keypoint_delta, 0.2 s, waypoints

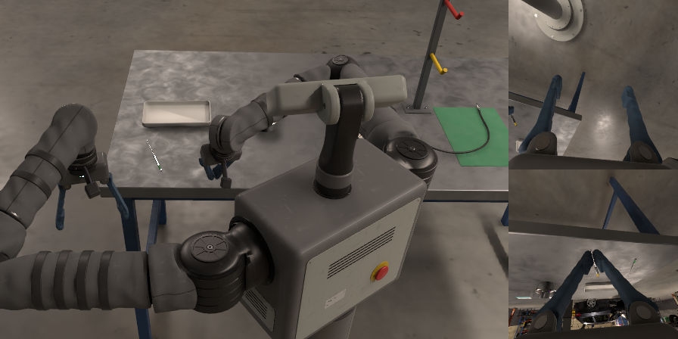R -70 1042 1223, -17 88 44, -94 0 -35, 0. L -320 913 909, 0 100 0, -96 0 -28, 124. Camera 1090, 3 64 77, 100 -4 0

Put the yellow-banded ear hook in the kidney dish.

R524489555507500500514500506 L500500500
